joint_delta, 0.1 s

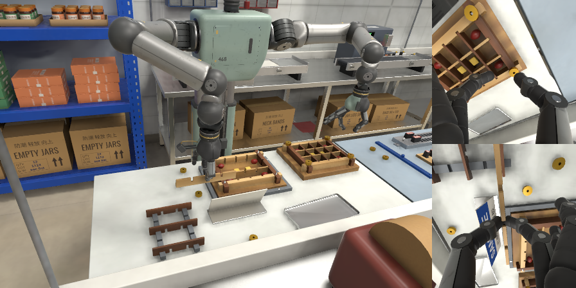R joints 104 38 -118 99 -71 11 -30, 521 -226 150, -7 0 -100, -100 0 7, 0, tips 0 -10 144, 23 78 145, 0 7 146, -23 79 145. L joints 131 85 -136 120 -84 0 -6, 378 455 171, 0 0 -100, 62 78 0, 28, tips 0 24 145, 23 -101 131, 0 -22 147, -23 -103 129. Torso joints 782. Base. Camera 1252 -459 713, -81 29 -50, 31 95 4

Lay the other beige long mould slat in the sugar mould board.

R488485528574496477589500t500511495i500500500m500481490r500501500 L500500500500500500500499t500500500i500497497m500501500r500499500 B500500500
